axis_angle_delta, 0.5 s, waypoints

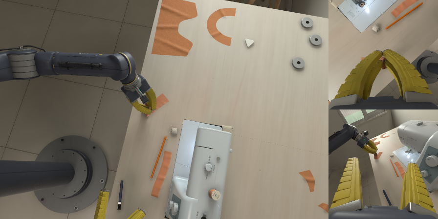R 409 -377 217, 87 43 -25, 32 -86 -39, 110. L 665 -154 79, 3 -58 -82, -100 -6 0, 0. Camera 580 -370 1014, 14 19 -97, 80 -60 0

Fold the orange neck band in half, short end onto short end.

right position: 0.0 0.0 0.0
left position: 3.7 0.2 -4.1; rotation: 0.17 -0.80 0.57 0.1; gripper: 0.0
